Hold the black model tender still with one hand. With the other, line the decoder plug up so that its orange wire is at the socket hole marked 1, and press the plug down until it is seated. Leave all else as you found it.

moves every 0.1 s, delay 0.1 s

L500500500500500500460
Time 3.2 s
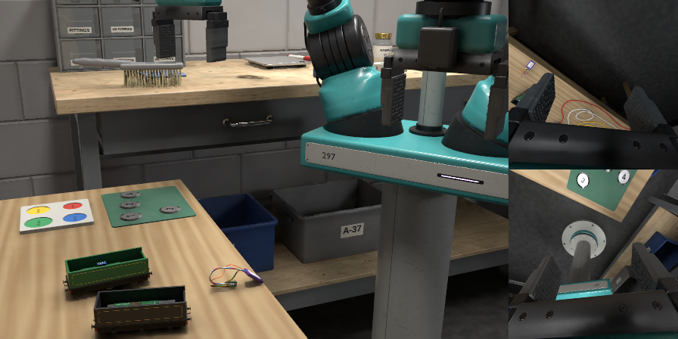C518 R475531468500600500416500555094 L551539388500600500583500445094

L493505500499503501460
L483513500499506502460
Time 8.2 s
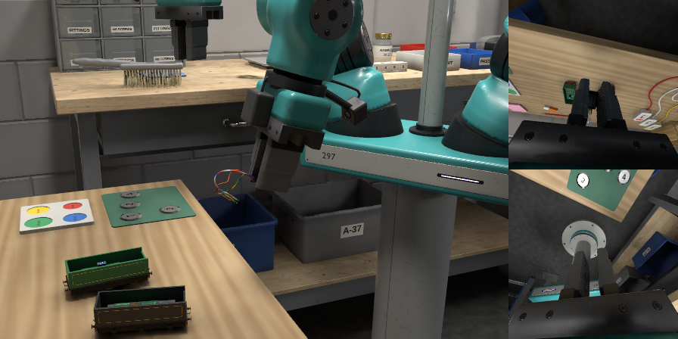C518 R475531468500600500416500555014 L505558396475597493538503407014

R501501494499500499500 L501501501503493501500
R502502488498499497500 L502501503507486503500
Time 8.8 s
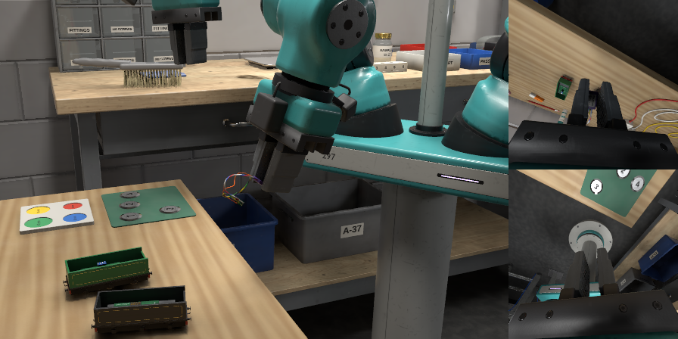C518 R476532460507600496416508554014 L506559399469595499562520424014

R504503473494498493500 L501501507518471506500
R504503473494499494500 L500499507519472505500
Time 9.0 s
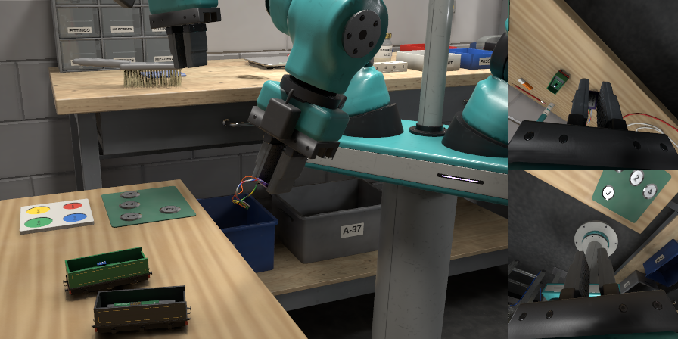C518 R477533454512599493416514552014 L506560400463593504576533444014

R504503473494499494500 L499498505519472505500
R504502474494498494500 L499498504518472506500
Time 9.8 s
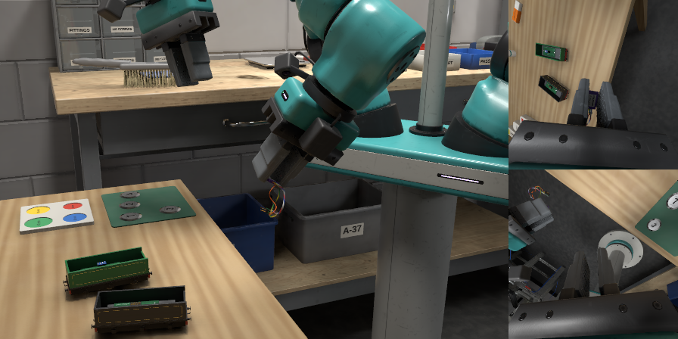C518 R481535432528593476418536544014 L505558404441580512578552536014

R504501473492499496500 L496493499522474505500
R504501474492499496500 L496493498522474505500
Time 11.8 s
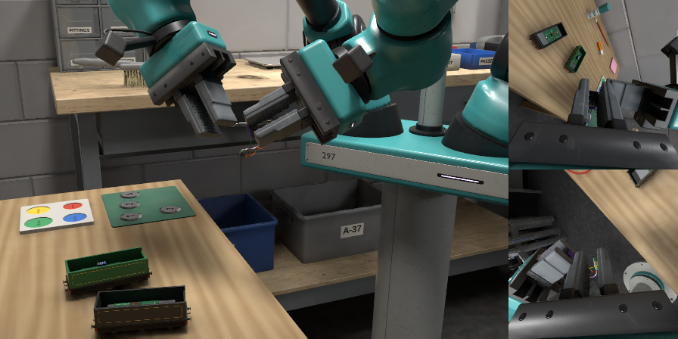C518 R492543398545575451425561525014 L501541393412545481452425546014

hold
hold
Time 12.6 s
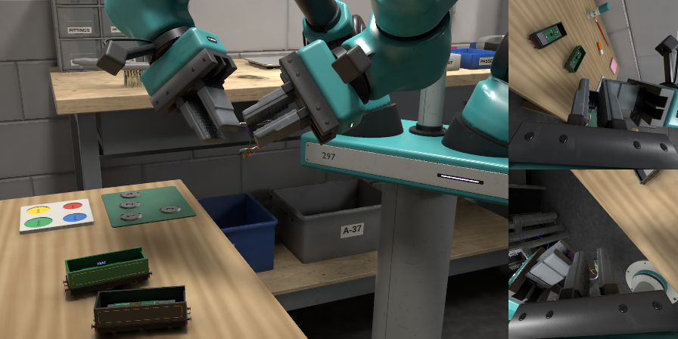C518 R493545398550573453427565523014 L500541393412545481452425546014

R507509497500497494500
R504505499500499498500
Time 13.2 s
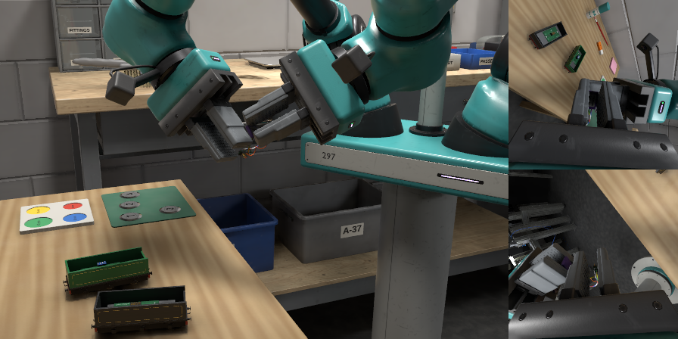C518 R497549397558569456432570520014 L500541393412544481452425546014

R502502498502498502486
hold
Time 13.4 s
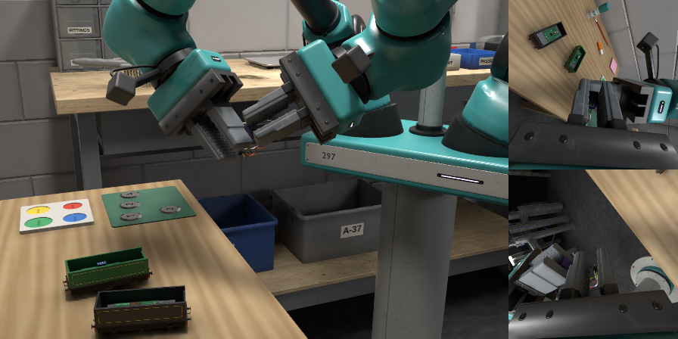C518 R497549396557570457431569520014 L500541393412544481452425546014

hold
R500500500
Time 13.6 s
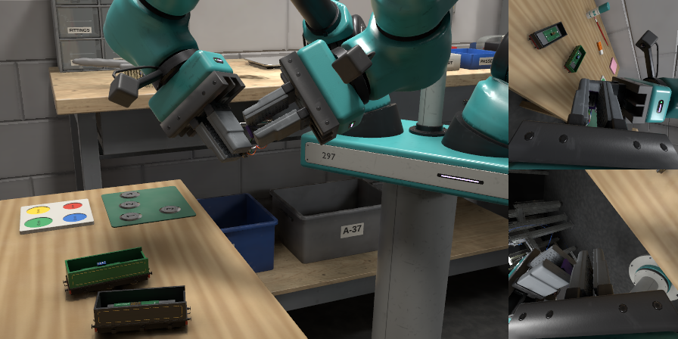C518 R497550396557570458430569520006 L500541393412544481452425546014

hold
hold
R500500500500500500510
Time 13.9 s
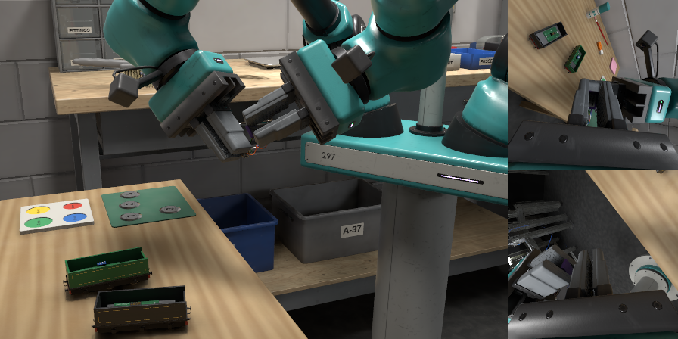C518 R497550396557570458430569520005 L500541393412544481452425546014

R500500500500500500505
hold
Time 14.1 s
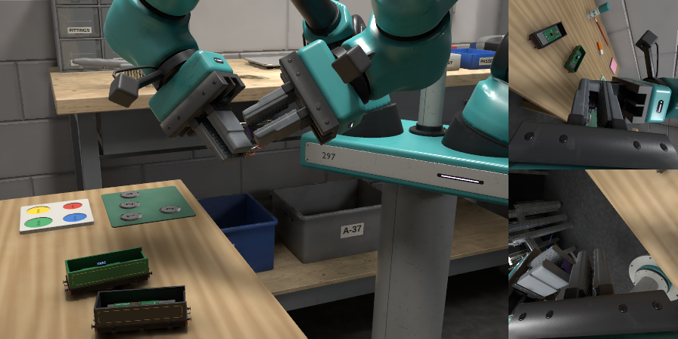C518 R497550396557570458430569520011 L500541393412544481452425546014

hold
R500500501
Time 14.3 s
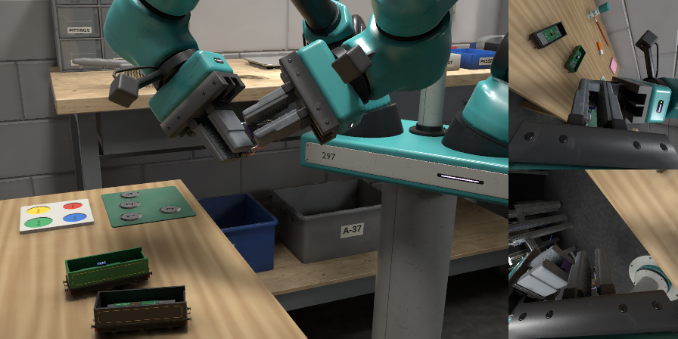C518 R497550396557570458430569520010 L500541393412544481452425546014

R500499501
R499499501500500500490
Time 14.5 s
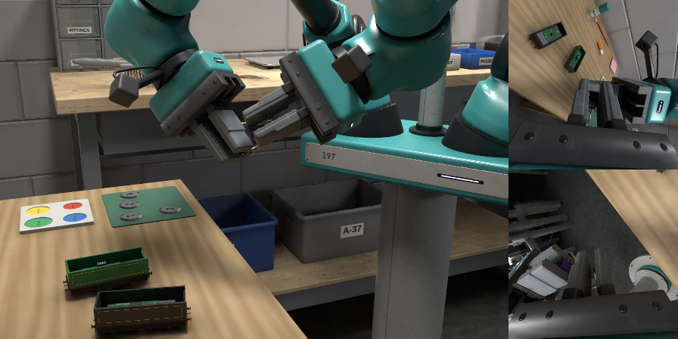C518 R497550396557570458430569520010 L500541393412544481452425546014

hold
hold
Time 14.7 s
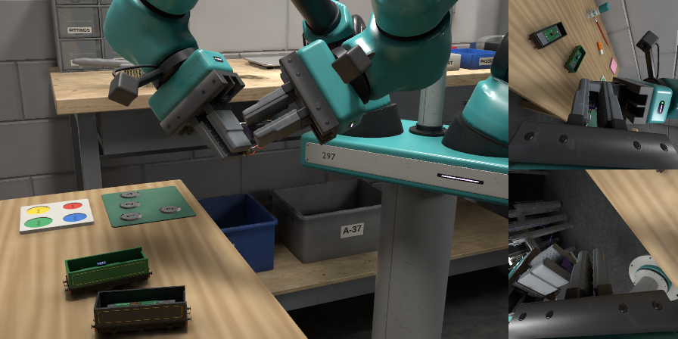C518 R497550396557570458430569520006 L500541393412544481452425546014

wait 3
L500500500500500500510
L500500500500500500509
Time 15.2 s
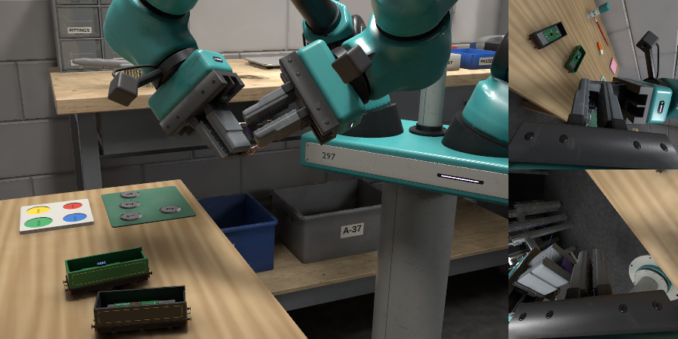C518 R497550396557570458430569520005 L500541393412544481452425546014

hold
hold
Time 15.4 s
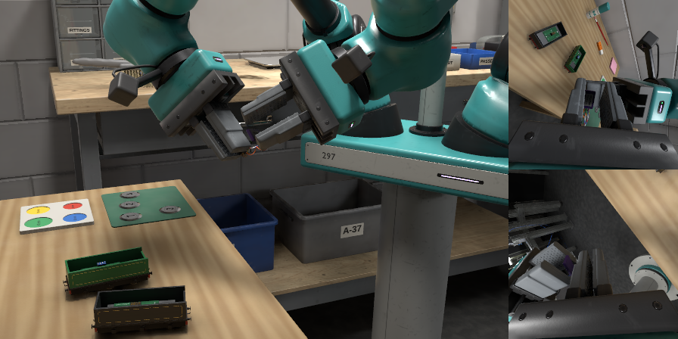C518 R497550396557570458430569520005 L500541393412544481452425546023

hold
hold
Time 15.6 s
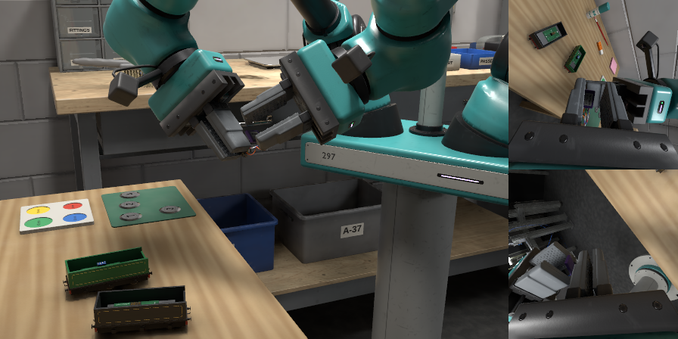C518 R497550396557570458430569520005 L500541393412544481452425546023

L503499500
L506497501
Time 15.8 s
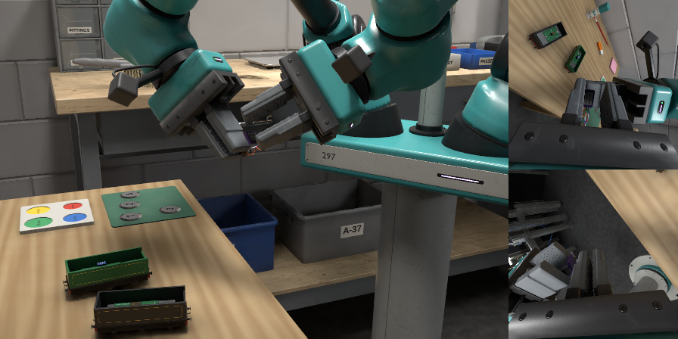C518 R497550396557570458430569520005 L500541393412544481452425546023

L509496500498501500529
L510496497494503500500
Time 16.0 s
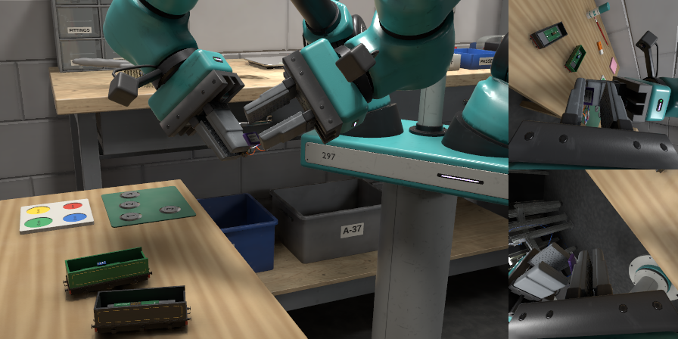C518 R497550396557570458430569520005 L502540393412544481452425546023

R499498500499497503500 L505501489488506501500
R495494501496492508500 L495510481481510501500
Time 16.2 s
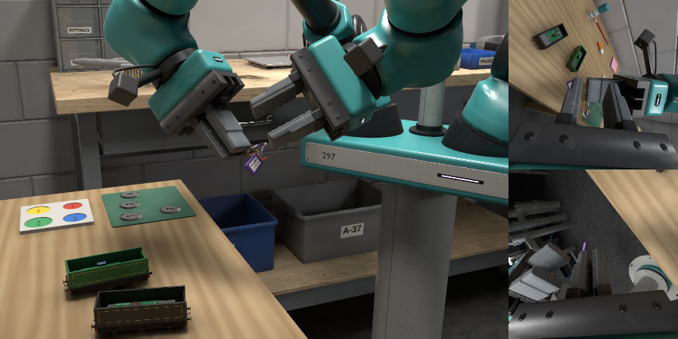C518 R497550396557570458430569520005 L504540392412544481453427550035

R490490500493487514500 L489519476476512501500
R487487500491483518500 L487523477474512502500
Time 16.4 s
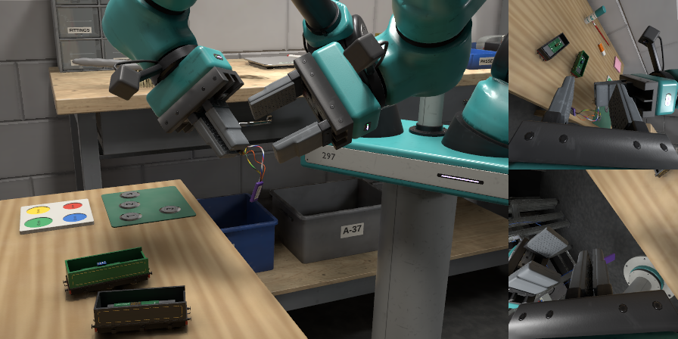C518 R496548397556572459425565514005 L503542388411541482457435563052

R486486500491480521500 L488529477474511502500
R485487499491478522500 L488534480474510501500
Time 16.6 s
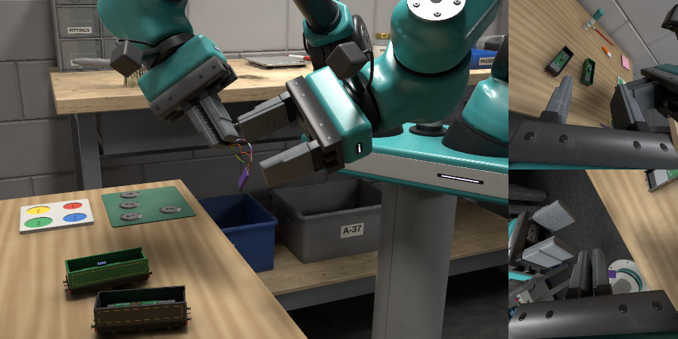C518 R493546397551576460417555499005 L500546383409537482464448578052

R486490498492477522500 L489538483475509501500
R487494497493477522500 L489541486477509501500
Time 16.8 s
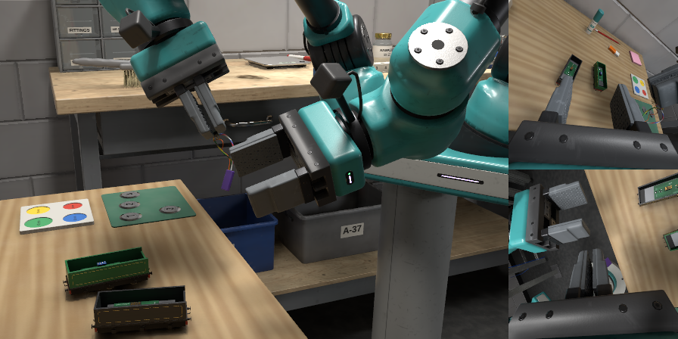C518 R490543396544581463410540481005 L498554379407533483471465589052

R489497496494477522500 L490541489479508501500
R491502494496476521500 L489538492482506501500
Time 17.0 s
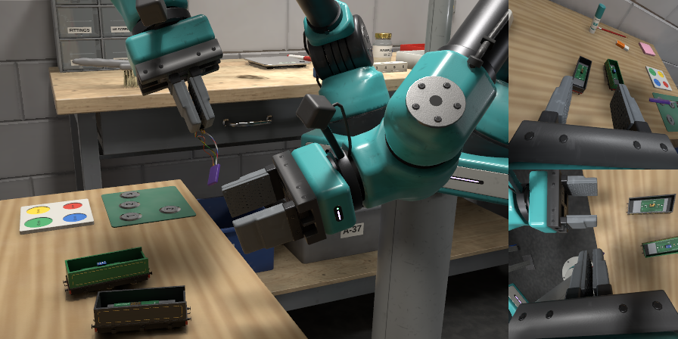C518 R487541396537586465410523463005 L495563375406530484478481596052

R492507492498475521500 L487531494487504501500
R493512491499475520500 L485519496
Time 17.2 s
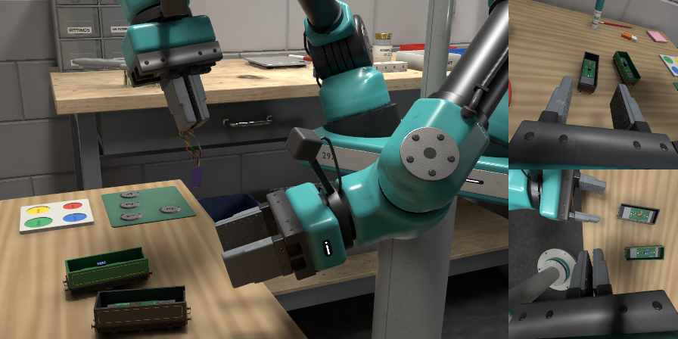C518 R485541394529590468416508446005 L493571373405527485483495598052

R496516491500475519500 L488508498
R498520489501474519500
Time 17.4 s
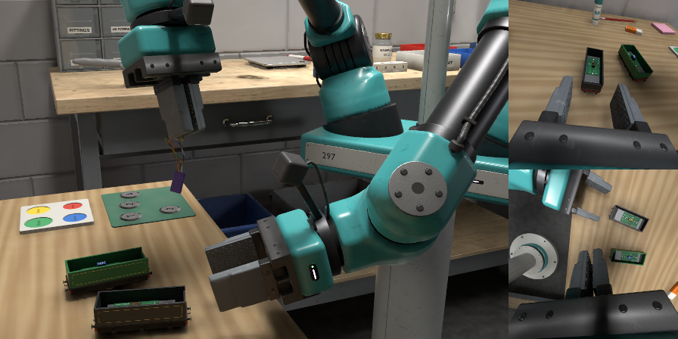C518 R483544393521593471428495431005 L490576372405526485484500599052

R500523488503473518500 L499500500
R501526488504473517500
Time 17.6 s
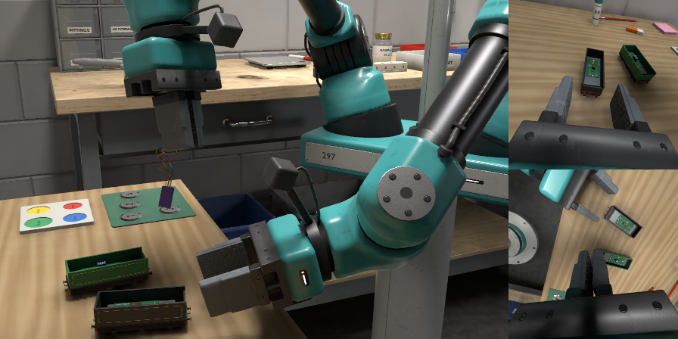C518 R483548390513596475444486418005 L488576372405526485484500599052

R502524489503477515500
R502519491503481512500
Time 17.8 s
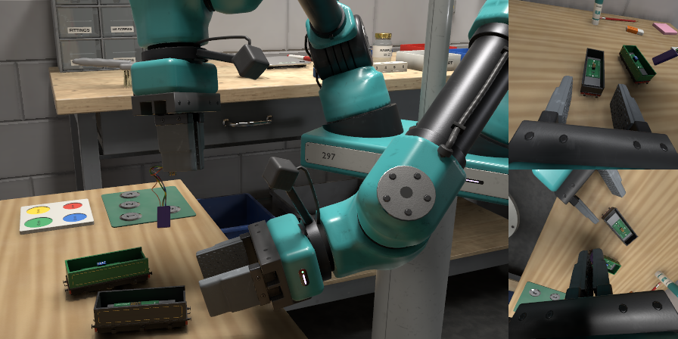C518 R483554388505598480464483408005 L488576372405526485484500599052

R501512495502488507500
hold
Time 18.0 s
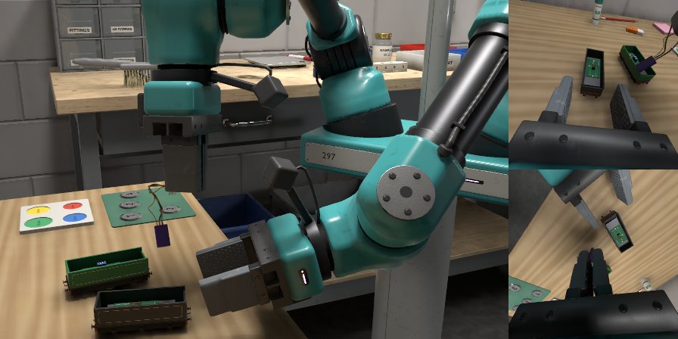C518 R484558386499598482480482404005 L488576372405526485484500599052

R500501499
hold
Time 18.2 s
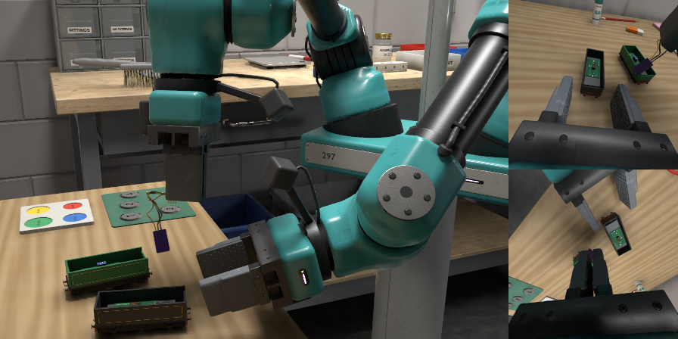C518 R484559385497598483485483403005 L488576372405526485484500599052

hold
hold
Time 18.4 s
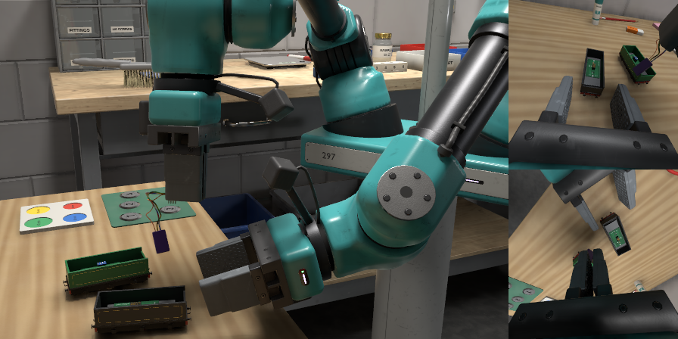C518 R484559385497598483485483403005 L488576372405526485484500599052

hold
hold
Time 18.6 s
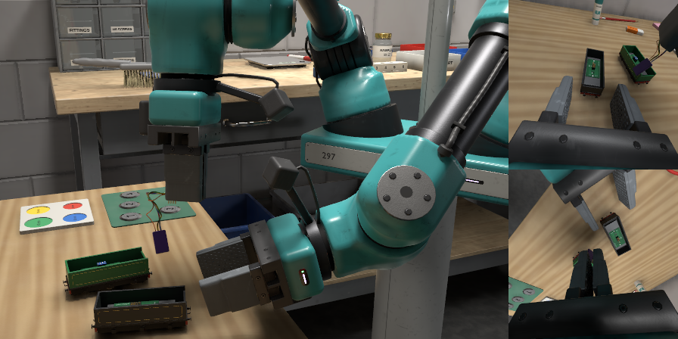C518 R484559385497598483485482403005 L488576372405526485484500599052

hold
hold
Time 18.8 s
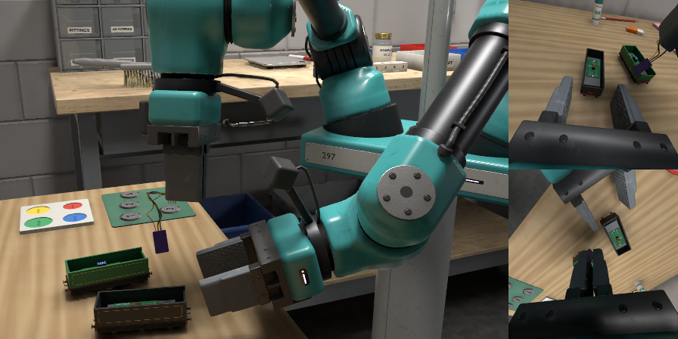C518 R484559385497598483485482403005 L488576372405526485484500599052

hold
L496504500
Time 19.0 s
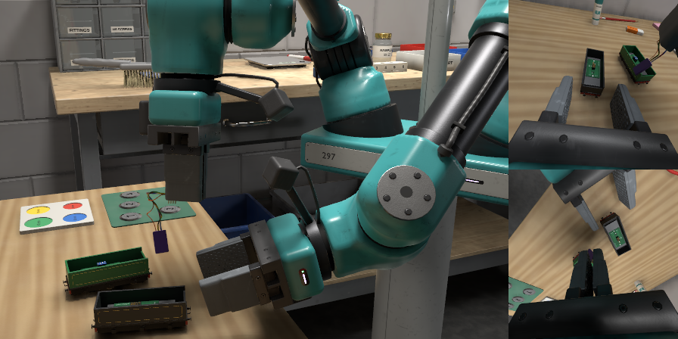C518 R484559385497598483485482403005 L488576372405526485484500599052

L491507499
L489507499
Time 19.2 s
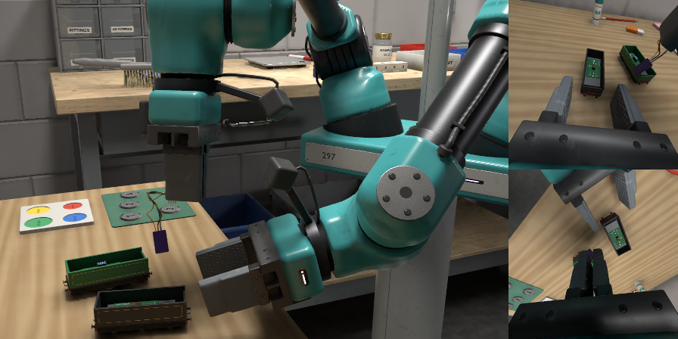C518 R484559385497598483485482403005 L488577372405526485484500599052

L490505499
L491503499499500500500
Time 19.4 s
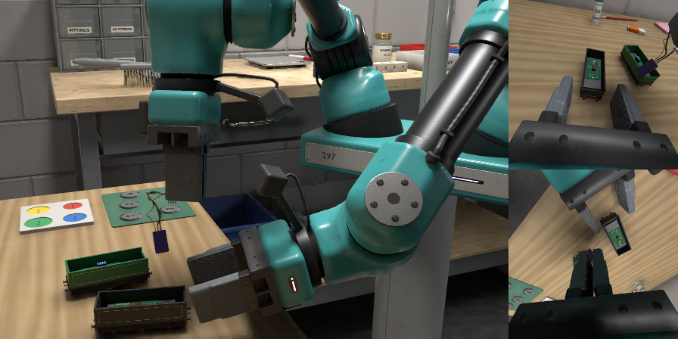C518 R484559385497598483485482403005 L485578372405526485484500599052

L492501499
L495501499
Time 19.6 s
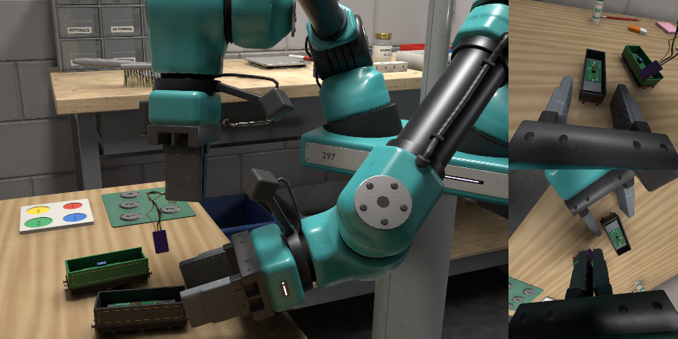C518 R484559385497598483485482403005 L483579371405526485484500599052

L498501500
hold
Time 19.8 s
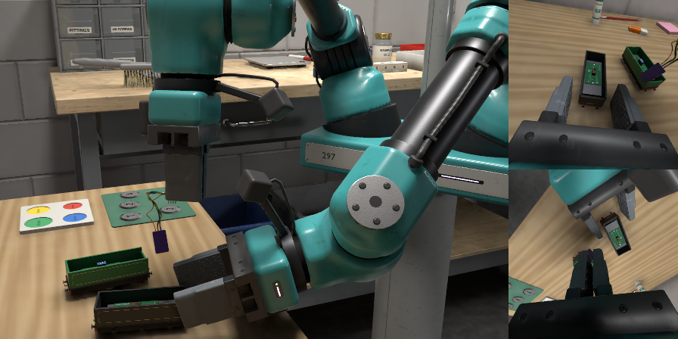C518 R484559385497598483485482403005 L482579371405526485484500599052

L500500500500500500477
hold
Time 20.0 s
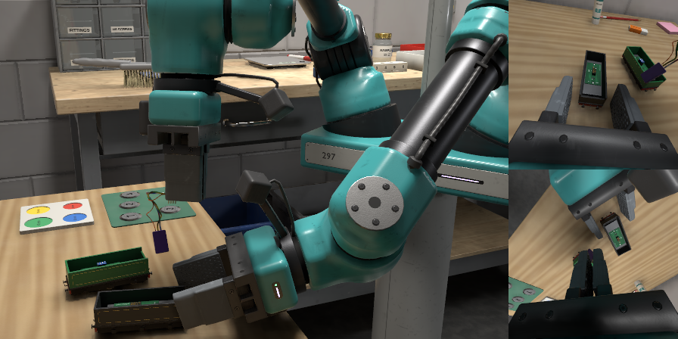C518 R484559385497598483485482403005 L482579371405526485484500599052

hold
hold
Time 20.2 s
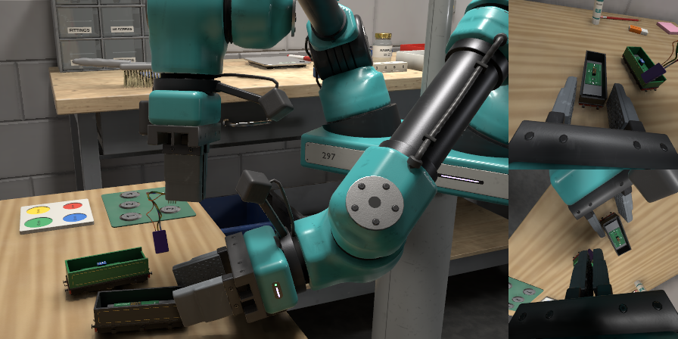C518 R484559385497598483485482403005 L482579371405526485484500599038

hold
hold
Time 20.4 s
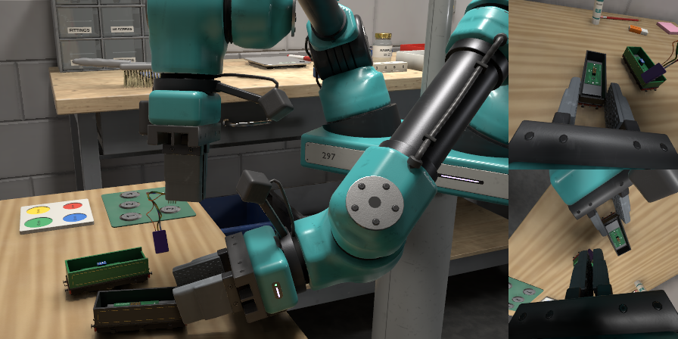C518 R484559385497598483485482403005 L482579371405526485484500599034

L500500500500500500493
L500500500500500500504
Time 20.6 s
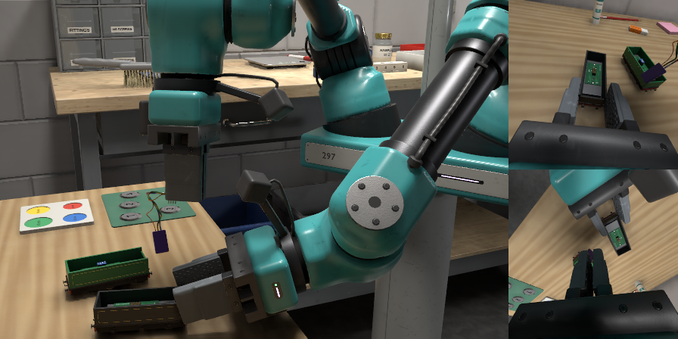C518 R484559385497598483485482403005 L482579371405526485484500599034

hold
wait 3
R500503500502498500500 L500499501
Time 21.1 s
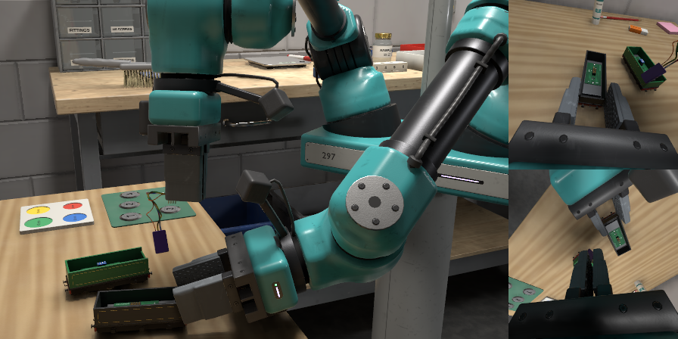C518 R484559385497598483485482403005 L482579371405526485484500599034

R499507500503495500500 L501498502
R498511500504492500500 L503498505
